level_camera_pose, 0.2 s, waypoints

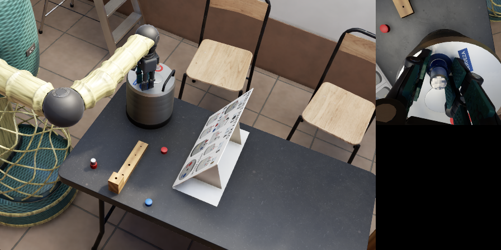R -39 1289 1301, 0 100 0, -49 0 87, 33. Camera 1535, 8 76 64, 99 -10 0
R490822575500600500451500587033

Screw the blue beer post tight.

R490822575500600500451500587000
